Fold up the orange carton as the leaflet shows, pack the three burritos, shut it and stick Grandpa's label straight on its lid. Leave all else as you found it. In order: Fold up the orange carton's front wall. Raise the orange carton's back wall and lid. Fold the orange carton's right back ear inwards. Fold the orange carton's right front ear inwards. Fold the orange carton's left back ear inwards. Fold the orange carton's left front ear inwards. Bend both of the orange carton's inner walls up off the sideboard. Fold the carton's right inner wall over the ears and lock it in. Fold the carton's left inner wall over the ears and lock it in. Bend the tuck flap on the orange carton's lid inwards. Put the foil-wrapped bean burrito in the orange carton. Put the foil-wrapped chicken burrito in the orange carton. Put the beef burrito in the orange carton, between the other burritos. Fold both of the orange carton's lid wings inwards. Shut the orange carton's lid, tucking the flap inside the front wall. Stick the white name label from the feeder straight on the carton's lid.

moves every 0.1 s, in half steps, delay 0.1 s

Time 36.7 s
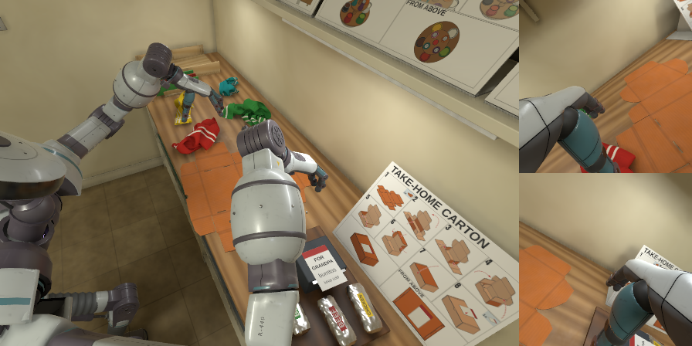C545 R525648387500600500593500538119t521486652i530630654m506630655e502634268 L444652485499600500407499463119t521514652i530370654m506370654e337672499

hold
R500496500e500506507 L500496500
R500486500e501514512 L500486500e491478502
R498472501e498514517 L500472500e487460502
R497462500e497504520 L497460500e486450501
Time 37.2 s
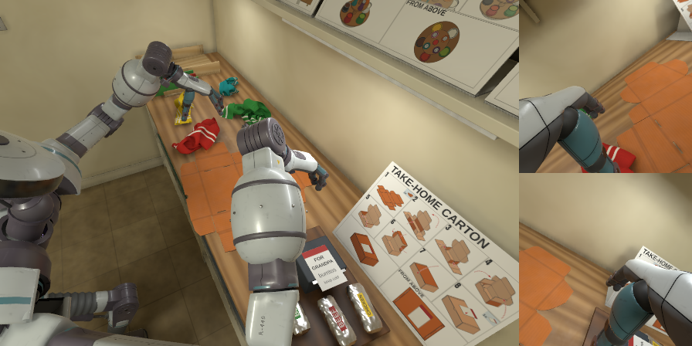C545 R525646387500600500593500538119t521486652i530630654m506630655e502636269 L444650485499600500407499463119t521513652i530370654m506370654e336670499

R499450498e494494519 L497452500e490446500
R499444498e494488522 L499444498e494442502
R500442500499500498500e496480521 L500442500e498444501
R501454502e494478515 L500452500500500497500e497452500
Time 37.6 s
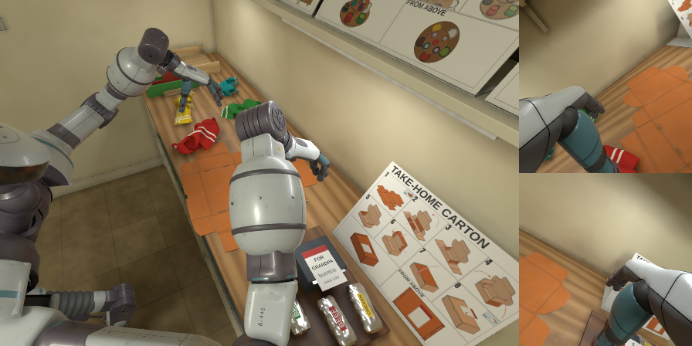C545 R525635387500600501593500538119t521486652i530630654m506630655e501635273 L444639485499600500407499463119t521514652i530370654m506370654e335658499

R500460500e494478512 L500460500e496458498
R500458500e494476509 L500458500e497458500
R500462500e494476509 L500462500500500500500e499460498
R500462500e494476509 L500460500e499458498
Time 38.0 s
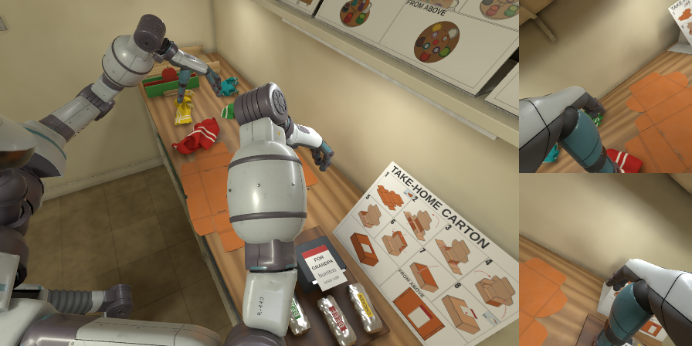C545 R525626387501600500592499538119t521486652i530630654m506630655e500630276 L444630485500600500407500463119t521513652i530370654m506370654e334649499

R500458500e493474510 L503458500e499456498
R500454500e493472510 L500456500e499454498
R498458501e492472509 L500458500e496456498
R500454500e493470510 L500454500e496452498
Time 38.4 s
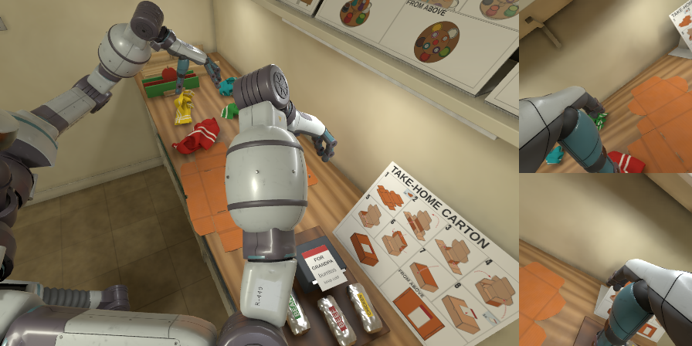C545 R525617387501600500593499538119t521486652i530630654m506630655e499624278 L444621485500600500407500463119t521514652i530370654m506370654e334640499

R500454500e491472512 L500452500e499452498
R500458500e491474512 L500456500e496454498
R500462500e490478510 L500462500e495458496
R501468502e488482511 L500466500e492458496
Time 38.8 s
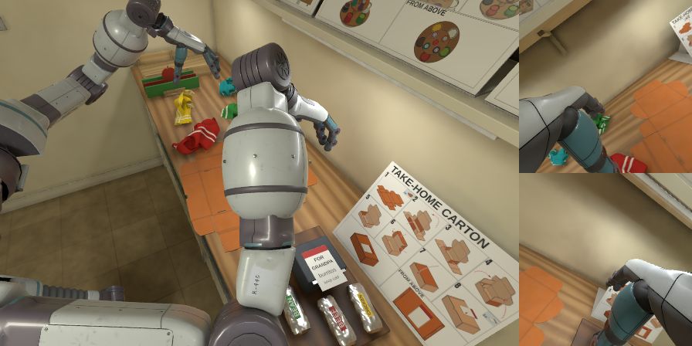C545 R525608387501600500592499538119t521486652i530630654m506630655e497619281 L444612485500600500407500463119t521513652i530370654m506370654e334630498

R501478502e486488511 L500476500e488460494
Re488504511 L501490502e488474494
R500502500 L503500500498500501500e496490498
R501506502498500501500
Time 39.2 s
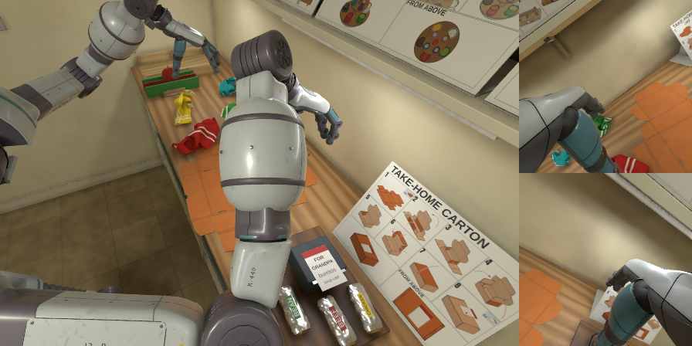C545 R525604387500600501592499538119t521486652i530630654m506630655e494616283 L444608485500600500407500463119t521514652i530370654m506370654e332622498

R503498500 L501498502
hold
hold
hold
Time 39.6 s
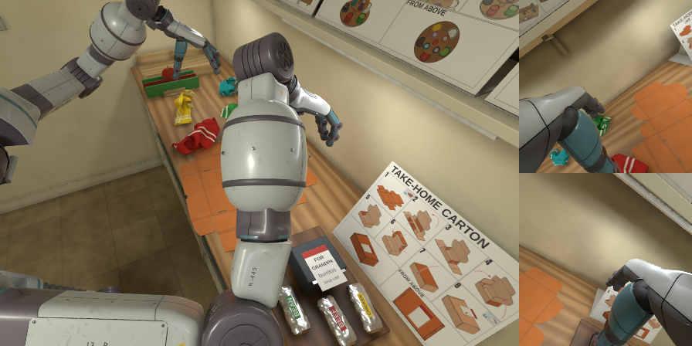C545 R526605387500600500592500538119t521486652i530630654m506630655e494617283 L445608485499600499407499463119t521514652i530370654m506370654e332622498

B499503499
B499507497
B498511495
B497514493
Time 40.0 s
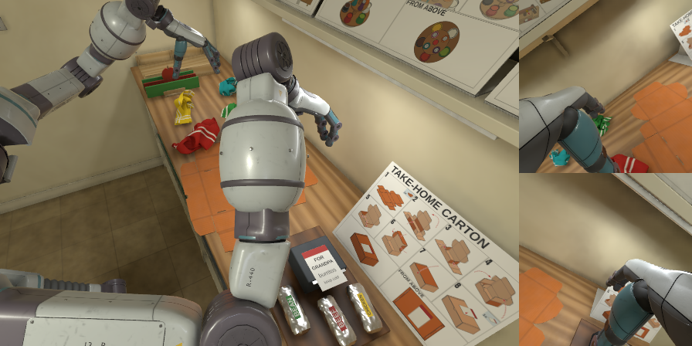C545 R525605387500600500593500538119t521486652i530630654m506630655e493617284 L445608485499600499407499463119t521514652i530370654m506370654e332622499

B496517492
B496520490
B495524488
B494527487
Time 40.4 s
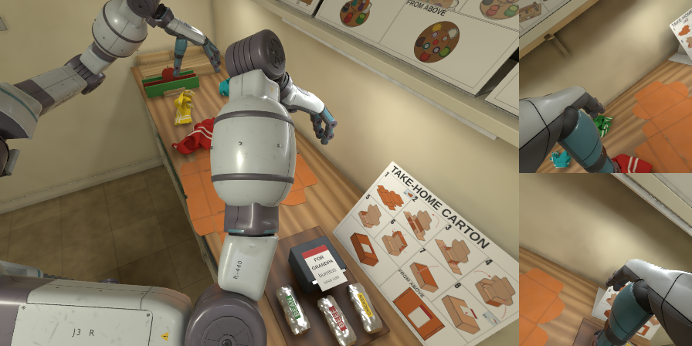C545 R522605389500600500594500535119t521486652i530630654m506630655e489617286 L444608489499600499406499466119t521514652i530370654m506370654e332622505

B494530486
B494532485
B493534484
B493536483
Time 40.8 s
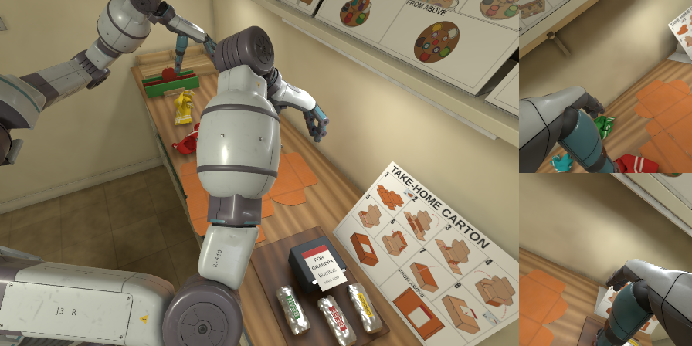C545 R518604393500600500595500531119t521486652i530630654m506630655e480617291 L444608496499600499405499470119t521514652i530370654m506370654e332622515

B493538482
B492539481
B492540481
B492540481
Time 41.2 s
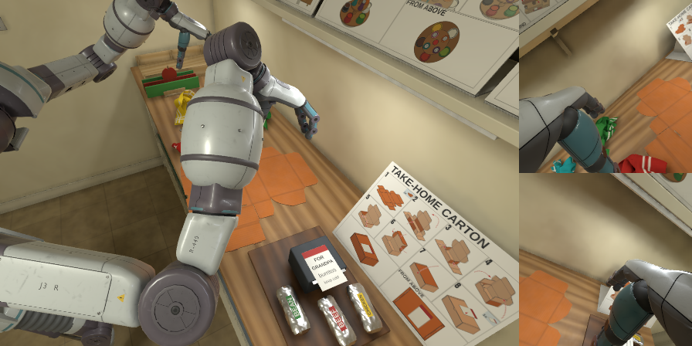C545 R512605397500600500597500526119t521486652i530630654m506630655e470617297 L444608504499600499403499475119t521513652i530370654m506370654e334622529

B492541480
B492541480
B492540481
B492539481
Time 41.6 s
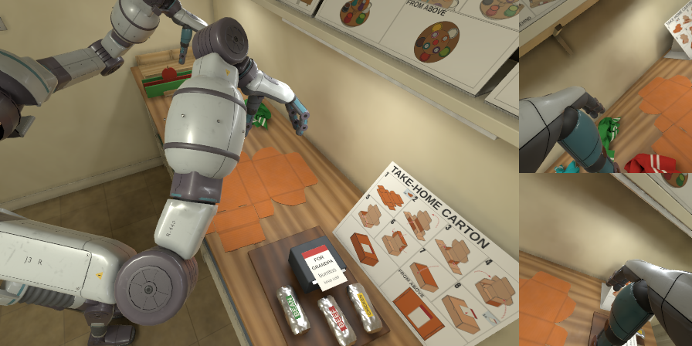C545 R507605401500600500598500521119t521486652i530630654m506630655e458617304 L445608512499600499402499480119t521514652i530370654m506370654e336622544

B492538482
B493537482
B493536483
B493534484
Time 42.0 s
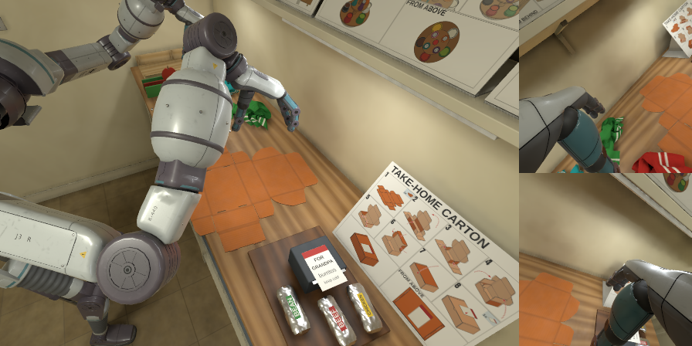C545 R502604406500600500599500515119t521486652i530630654m506630655e448617312 L446608520499600499401499485119t521514652i530370654m506370654e339622557

B494531485
B494528487
B495525488
B495522489
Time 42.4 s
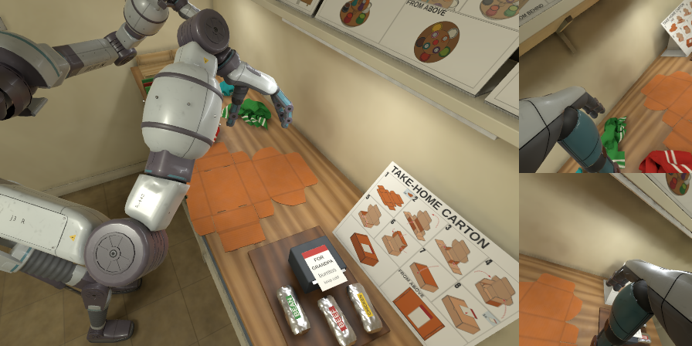C545 R498604411500600500599500511119t521486652i530630654m506630655e440617318 L447608527499600499401499489119t521514652i530370654m506370654e342622568

B496519490
B497516492
B498513494
B498509496
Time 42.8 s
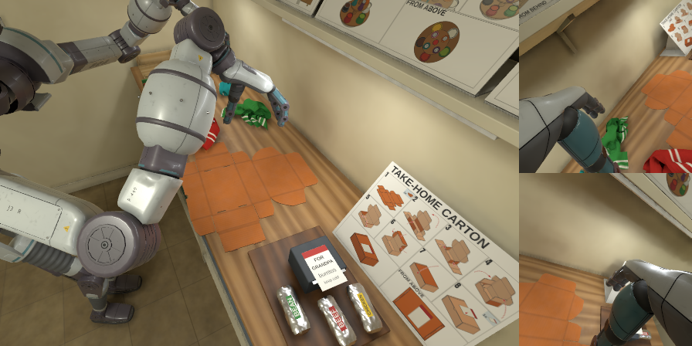C545 R496604413500600500600500509119t521486652i530630654m506630655e435617322 L448608530499600499400499492119t521514652i530370654m506370654e344622575

B499505498
hold
hold
hold
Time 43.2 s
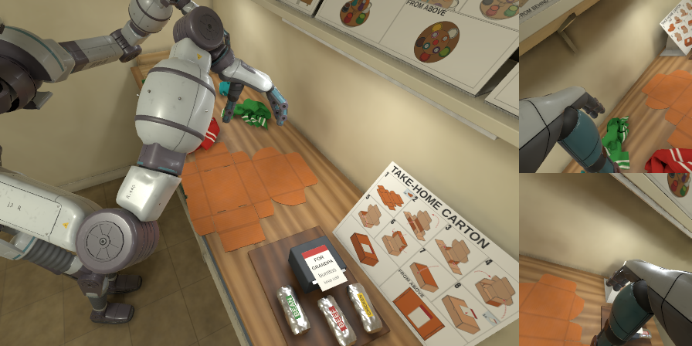C545 R495604414500600500600500508119t521486652i530630654m506630655e434617324 L448608531499600499400499493119t521514652i530370654m506370654e345622578

hold
hold
E499500
E486500
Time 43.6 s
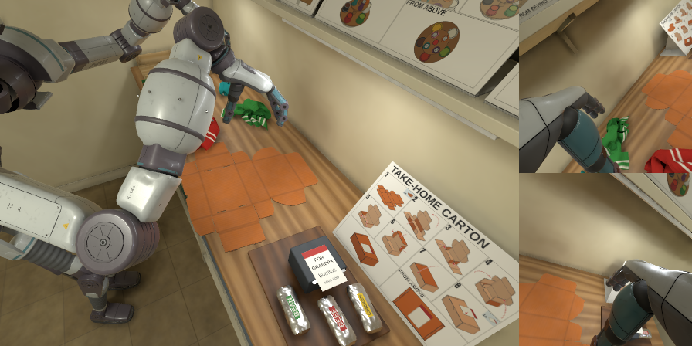C545 R495604413500600500600500508119t521486652i530630654m506630655e434617324 L448608531499600499400499493119t521514652i530370654m506370654e345622577

E458500
E424501
E397501
E389501
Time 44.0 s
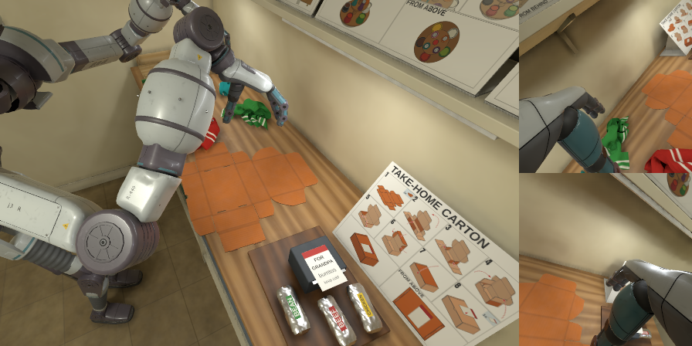C545 R495605413500600500600500508119t521486652i530630654m506630655e434617324 L448608531499600499400499493119t521514652i530370654m506370654e345622578

E401501
E432501
hold
hold
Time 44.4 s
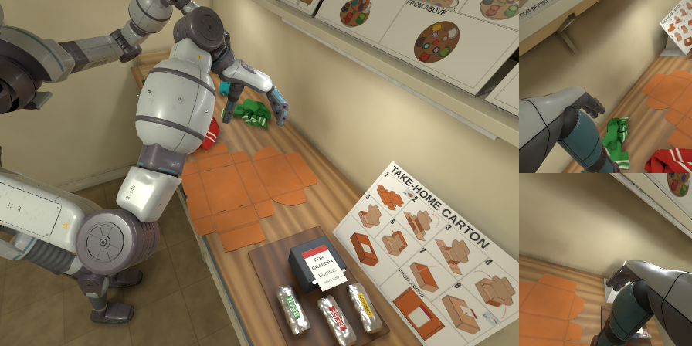C545 R495604413500600500600500508119t521486652i530630654m506630655e434617324 L448608531499600499400499493119t521514652i530370654m506370654e345622578

hold
hold
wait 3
Li499500500m500504500
Li497500500m500529496
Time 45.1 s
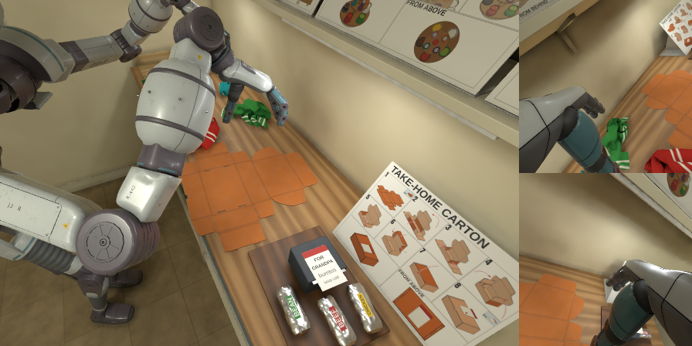C545 R495604413500600500600500508119t521486652i530630654m506630655e434617324 L448608531499600499400499493119t521514652i530370654m506370654e345622578

Li494500499m501562475
Li493500499m502565452
Lm502543448
Lm502517467
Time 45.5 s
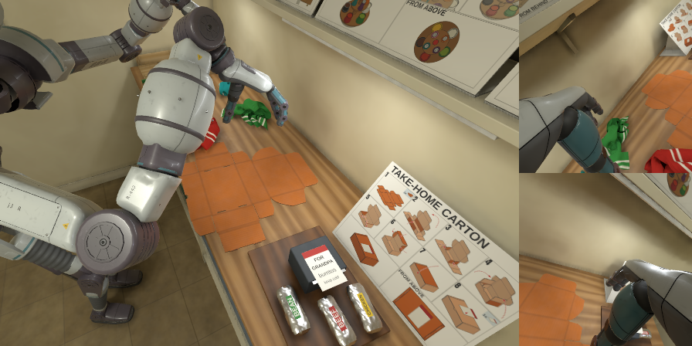C545 R495604413500600500600500508119t521486652i530630654m506630655e434617324 L448608531499600499400499493090t521514652i523371653m507437620e345622578

hold
Lm501502492
hold
hold
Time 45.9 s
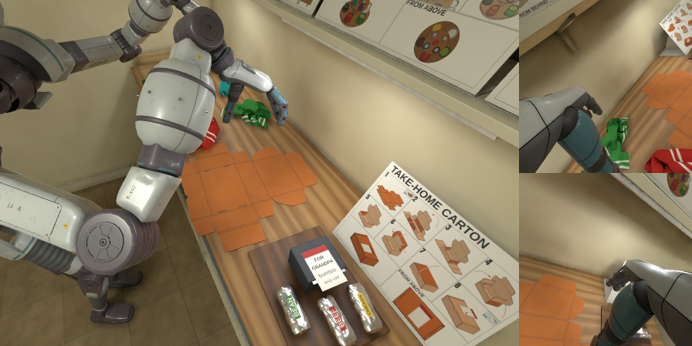C545 R495604413500600500600500508119t521486652i530630654m506630655e434617324 L448608531499600499400499493085t521514652i522371653m509446595e345622578

hold
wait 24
R496506500500500498500 L502504496i499503501
R474536496502496490500t500503501i500497501m500496500e482508452 L510518474498508500500t500496501i499507502
R450570492504492484500t500507501i500493501m500493500e464534420 L520536448498514502500t500495501
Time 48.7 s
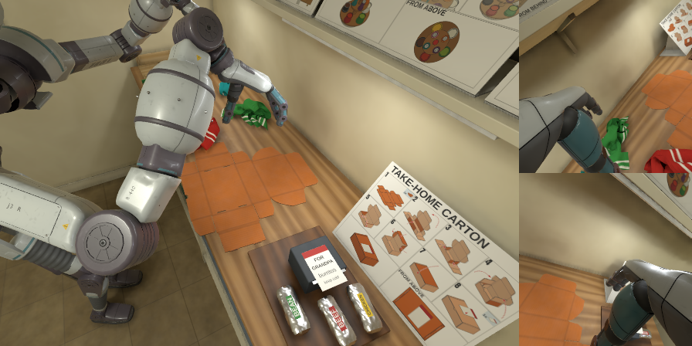C545 R495605414501600500600499508119t521486652i530630654m506630655e434617324 L448609531499600499400499493085t521514652i521372653m509446593e345622577

R436590488506488480500t500510501i500490501m500490500e453562418 L526544432498516502500t500496501
R434594488506488478500t500511500i500489500m500489500e446576428 L528544430496518500500t500497501
R434594492506488478500t500510500i500490500m500489500e442576430 L528546434496518500500t500495501i501505501
R432592494506488478500t500510500i500490500m500489500e436572432 L526546438496518502500t500498500i501501500
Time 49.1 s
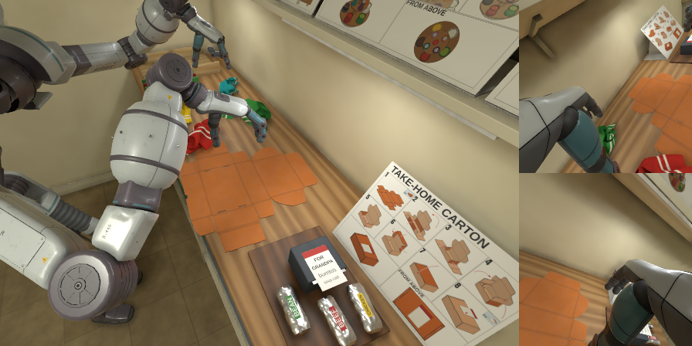C545 R483623411517598504597483515099t522498653i530617655m506618654e425628308 L454618517498600497400498506077t522509653i521377655m509446593e351629574

R432592494504488480500t500511500i500490500m500489500e432568436 L524546436496518502500t500497501i500503501
R436590492506488480500t500512500i500489500m500489500e426564436 L526544434496518500500t500501499i500497499
R436594490506488480500t500512500i500489500m500489500e422562438 L526546432496516500500
R436596490506488478500t500511500i500489500m500489500e416560437 L526546434496516500500
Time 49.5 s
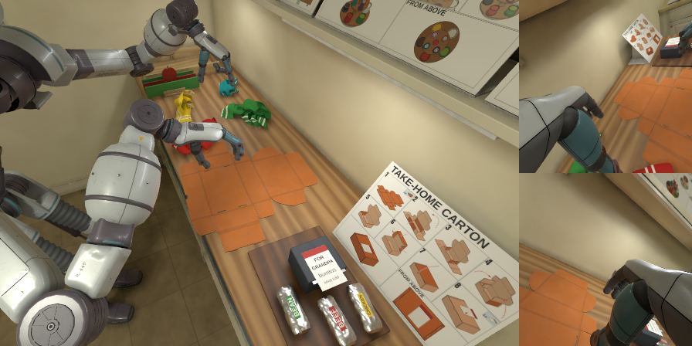C545 R469642410532594510592467523073t522511653i530604655m506605654e411642294 L459627503497600495402498519073t522506654i522379655m509446593e359636568

R436594492506488478500t500510500i500489500m500488500e412556441 L526544434496518500500i500499500
R436592492504488480500t500509500i500489500m500489500e408550445 L526546436496518502500
R440586490504490482500t500508500i500494500m500495500e410542451 L526546436496516502500
R450576490504492484500t500502500i500496500m500496500e420534458 L528546434496516500500
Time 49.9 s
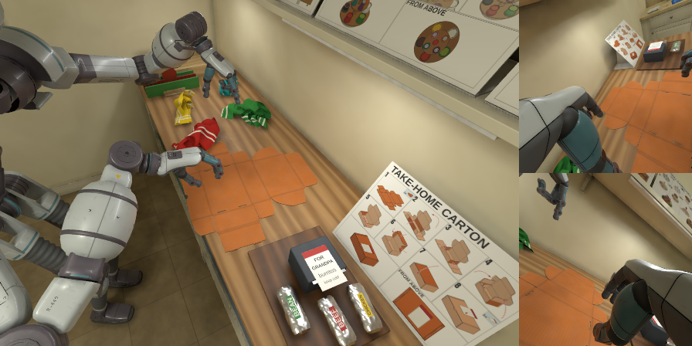C545 R457661409545588516583453529047t521523653i530590655m506591655e393654282 L465637489495600493405497531074t522506653i522377655m509446593e367644561

R466554492504494490500t500502500e440528474 L526548434496518500500
R482532496i500497500e462524490 L528546434496518500500
R490518498500500500500t500509498i500493498m500497499e478516498 L528544436496518500500
R490518498t500502500i500500499m499500500e486510498 L528546436496516500500
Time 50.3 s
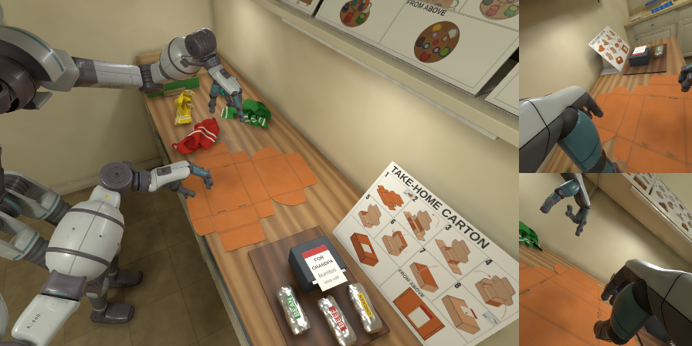C545 R450671407550585519579447530041t522526653i530587655m506588654e381660276 L470646475493599491410498543074t522506653i522378655m509446593e373650554

R488518496i500502500m500501500 L526546434496516500500
R488520496 L524548434496518500500
R490518496 L526544434496518500500
R490518496 L526546434496516500500
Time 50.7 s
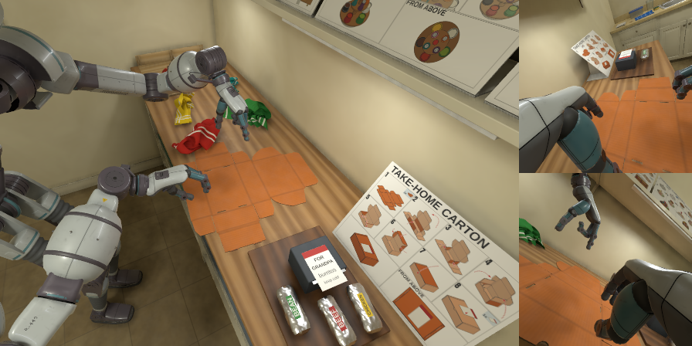C545 R448674407550585519579447530040t521528653i530588654m506589654e377662276 L476656462491599489416498554074t522506653i522378655m509446593e380656545

R490518496 L528546434496516500500
R488518496 L526546434496518500500
R488518496 L524548440496518500500
R488518496 L520554446498516500500
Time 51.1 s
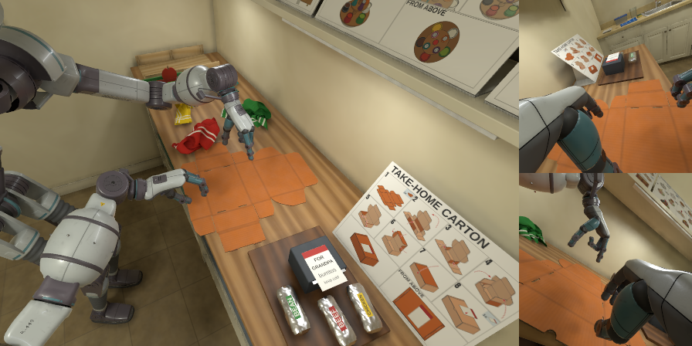C545 R446678406550585519579447530040t521528653i530588655m506589654e374663275 L481666448489599488423499564074t522506653i522378655m509446593e386661535

R490518496 L516556460498510500500
R490518496 L512554472498506500500
R488518496 L506554484
R488518496 L504556492
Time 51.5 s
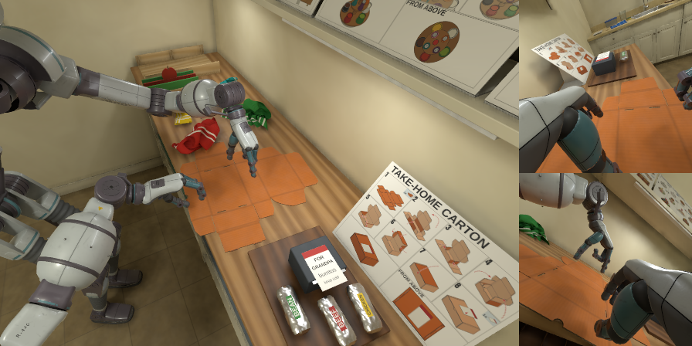C545 R444682405550585519579447530040t521528653i530588655m506589654e371664274 L484677440487598488428499570074t522506653i522378655m509446593e389665528

R488518496e490498492 L502556496
R490518496 L500552500
L500534500
hold
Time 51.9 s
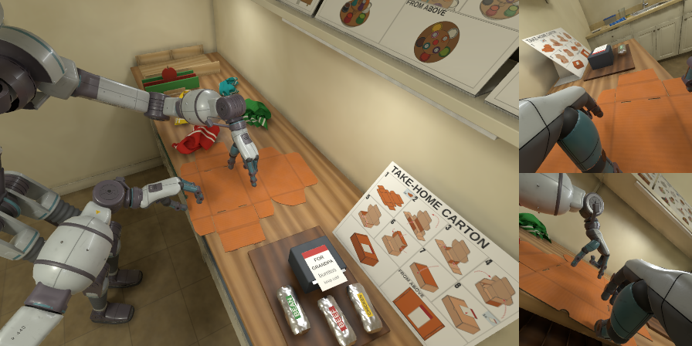C545 R441686404550585519579447530040t521528653i530588655m506589654e369664272 L484688439487598488428500570074t522506653i522378655m509446593e386670526

R500500500
hold
hold
L498504500
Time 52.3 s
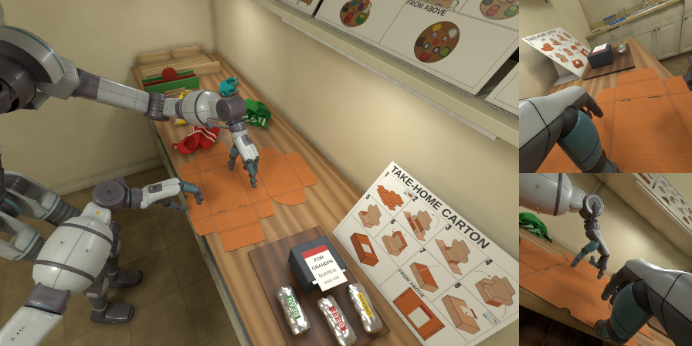C545 R441686404550585519579447530040t521528653i530588655m506589654e368664272 L485689439488598488428500570074t522506653i522378655m509446593e385670526

L498506500
L500508500
L500506500
L500506500
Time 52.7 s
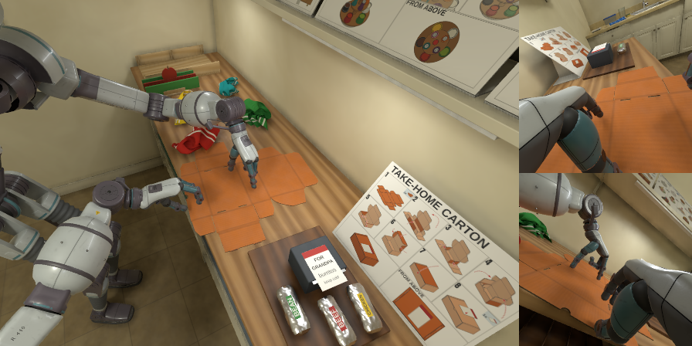C545 R441686404550585519579447530040t521528653i530588655m506589654e368664272 L484690439488598488428500570074t522506653i522378655m509446593e385671526

L500506500
L500506500
L500508500
L500506500
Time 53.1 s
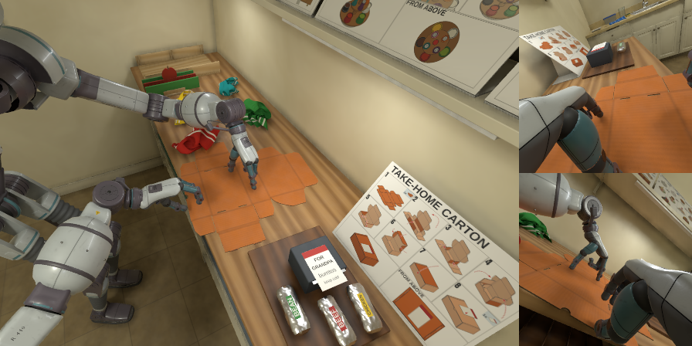C545 R441686404550585519579447530040t521528653i530588655m506589654e368664272 L484691439488598487428500570074t522506653i522378655m509446593e384671526

L500506500
hold
L500502500
hold
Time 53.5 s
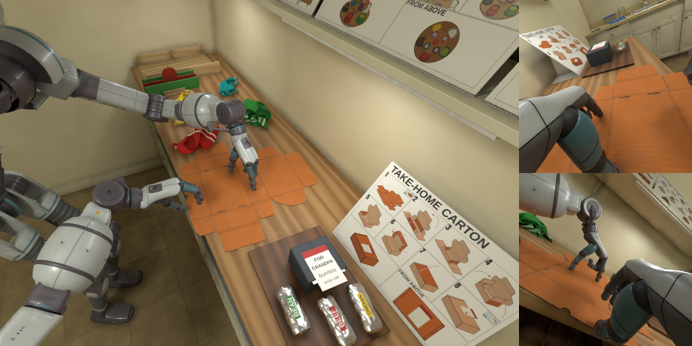C545 R441686404550585519579447530040t521528653i530588655m506589654e368664272 L484692439488598488428500570074t522506653i522378655m509446593e384672526

hold
L500502500
L500504500
L500506500
L500506500
L500506500
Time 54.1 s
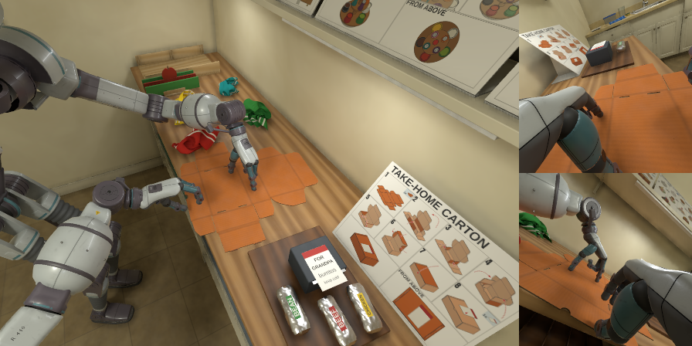C545 R441686404550585519579447530040t521528653i530588655m506589654e368664272 L484693439488598488428500570075t522507653i522378655m509446593e384672526

hold
hold
L500510500t499499501
L500514500
L500520502
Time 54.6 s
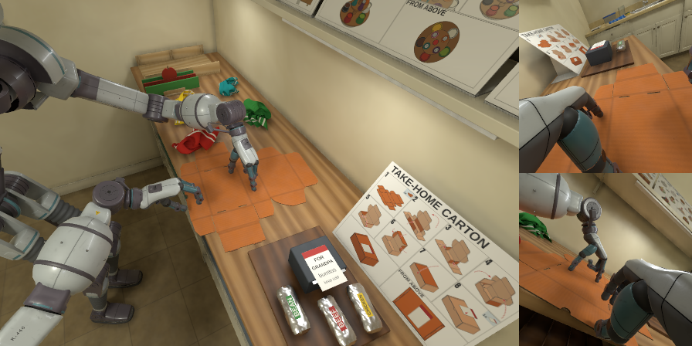C545 R441686404550585519579447530040t521528653i530588655m506589654e368664272 L484693439487598488428499570075t522507653i522378655m509446593e384672526

L500526502
L500528502
Li499500500
Lt499498500
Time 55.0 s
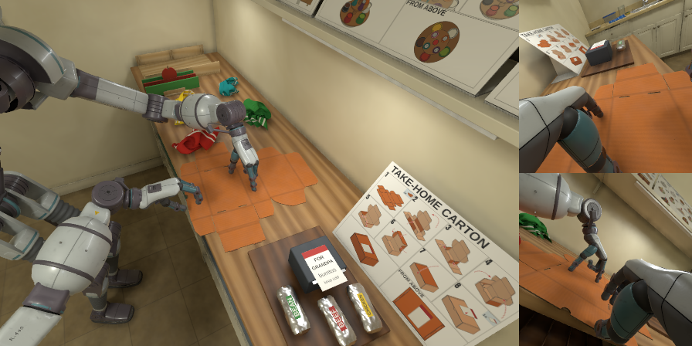C545 R441686404550585519579447530040t521528653i530588655m506589654e368664272 L485693439488599488428499570075t522507654i522378655m509446593e385672525

hold
Lt500497501i500503501
R502512500 L498530504t500492501i500507501m500500497
R498536498 L500534504t500490502i501510502m500501496
R502550500 L498538502t500486502i501513502
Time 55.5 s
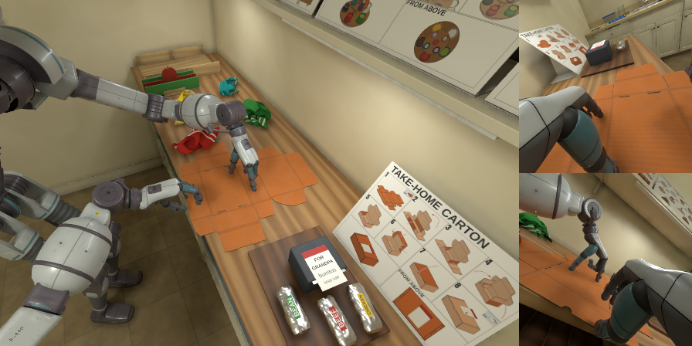C545 R441687404550585519579447530040t521528653i530588655m506589654e368665272 L485693439488599488428499570075t522507653i522379655m509446591e385672525

R510546504 L498542502i500513502m500500496
R522522508500500502500 L498544502t499488502i500511502m500500496
R528496510498500508500e532492508 L498546504t500489502i500510502m500500496
R532474510494500516500t500504500i500497500m500497500 Lt500490502i500509502m500500496
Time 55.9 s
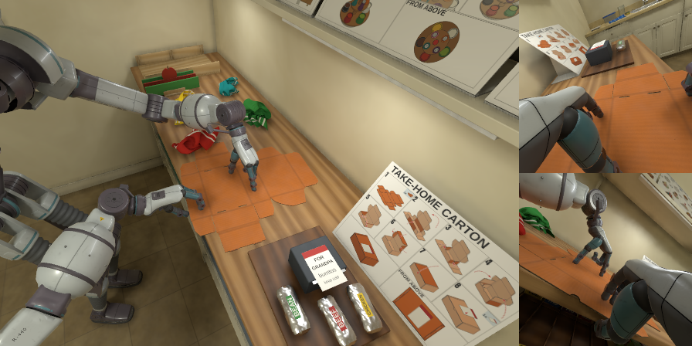C545 R442694404549585518580448530040t521528653i530588655m506589654e365668273 L485693439488599489428499570075t522508653i522379655m509446586e385672525

R534462510490500526500t500501500i500495500m500495500 Lm500500496
R540456516488500532500t500502500 Lm500500496
R548452526488500532500i500496500m500495500 Lt499489502i500510502m500500497
R556454536490500528500t501510499i500499500m500501500e598472557 Lt500488502i501511502m500499497
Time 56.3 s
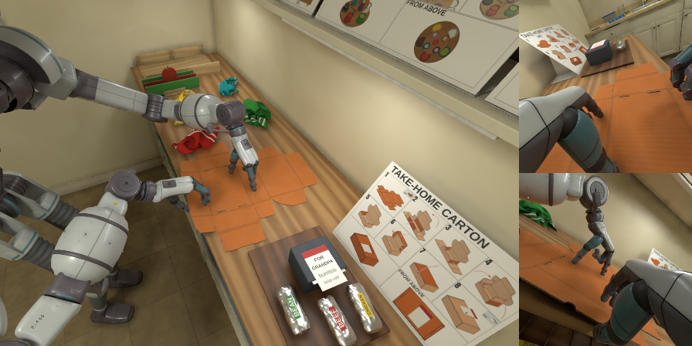C545 R447687406533594512588465533044t520519654i530583655m506584654e379663278 L485693439488599489428499570074t522507653i521379655m509446581e385672525

R562464542492500522500t502522497i500494498m500498499 L498548504t500487502i501512502
R566478546494500516500t503530494i500489497m500496498 Li501513502m500498498
R568492548t504532492i500485495m500493497
R566508544i500490497 L498548502i500512502
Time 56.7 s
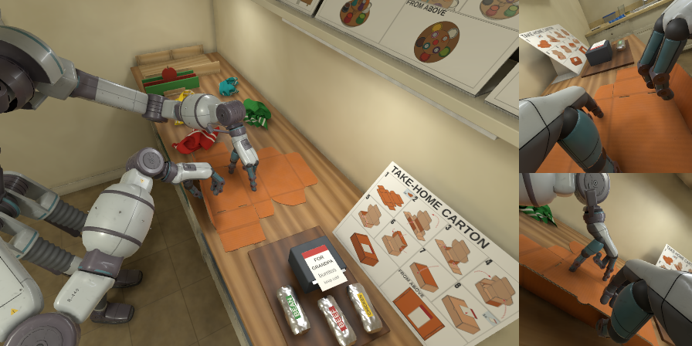C545 R458681414519598507592479535023t519534652i530575652m506581653e396659289 L485693439488599489428499570075t522507653i522379655m509444579e385672525

R558524536t504521494i500491498m500493499 Lt499488502i500511502
R546534524t502509498i500497500m500496500e512510524 Lt499489502i500510502
R532538516t502503500i500499500m500500501e502508512 Li500509502
R524542508t503502500i500501501m500501502 Lt500490502
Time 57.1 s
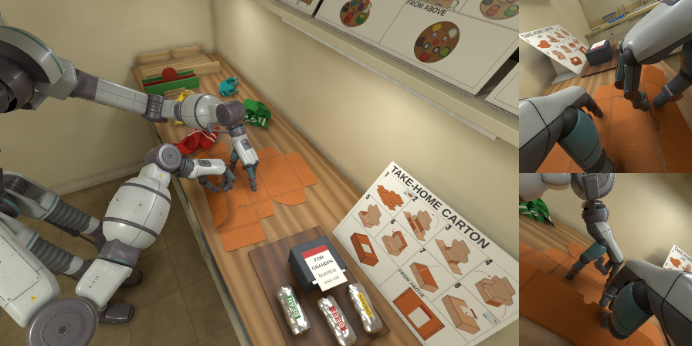C545 R466683420519598507592480535008t520543651i530569651m506574652e402661298 L484693439488599489428499570076t521507653i521379655m509444578e385672525

Rt503499501i500504502m500502502 L502550504
R508526502500500500500t503500501 L502552504t501489502i501511502
R490506498498500502500t503501501m500499500 Lt501487502i501513502
R474496494498500506500t503502501i500499500 Lt501486502i501514502
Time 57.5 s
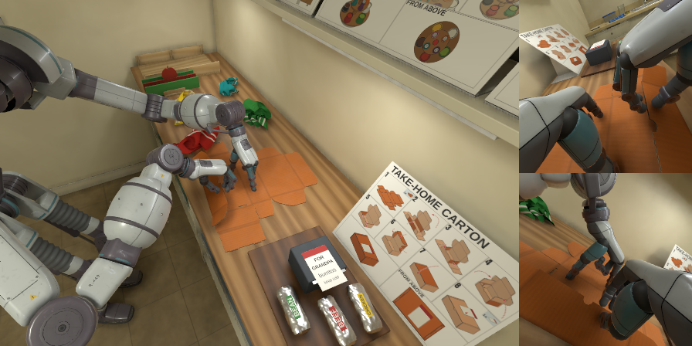C545 R466684420518598507592481535010t519544650i530573653m506576654e402660298 L484693439488599489428499570075t521507653i521379655m509444578e385671525

R480496496498500506500t502502500i500497499 Lt500486502i501513502
R494502498t501499501i500498500 Lt499487503i500511502
L498550504t499488502i500510502
L498548504t499489502i500509502
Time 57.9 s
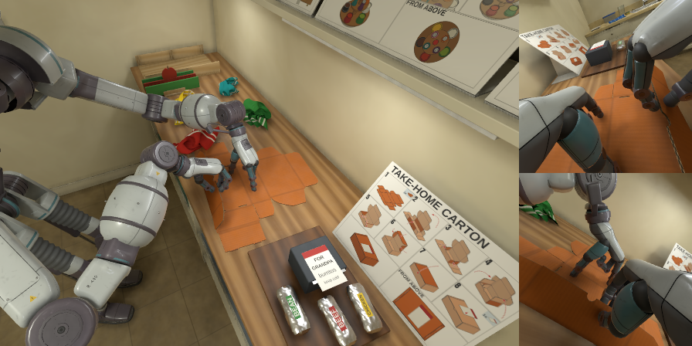C545 R462682419515599506592484535009t521544651i530572653m506575653e402660297 L485693439488599489428500570075t522507654i522379655m509444578e385672525

Rt501500500i500499500m500499500 Lt499487502i500512502
R498504498500500502500 Lt499484502i500515502
R474504488498500506500t501501500
R458506482498500508500 Li500514502
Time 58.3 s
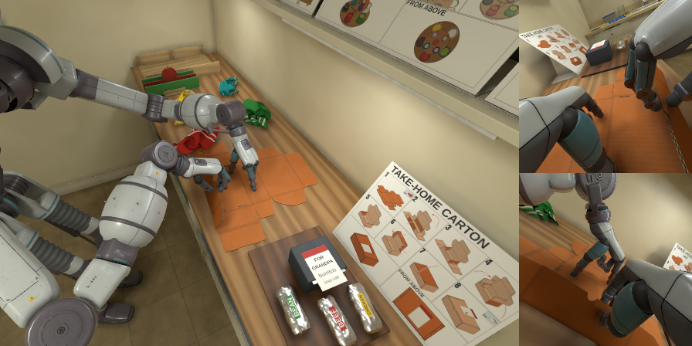C545 R461682419514599506592484535009t522543652i530571654m506574653e402660297 L485693439488599488428500570076t522508653i522380655m509444578e385672525

R470506488t500501500 Lt499486502i500513502
R490506496i500499500m500499500 Lt499487502i500511502
R504504500t500503500 Lt500489502i501510502
Rt500504499i500498499m500498500 Lt500490502i501509501
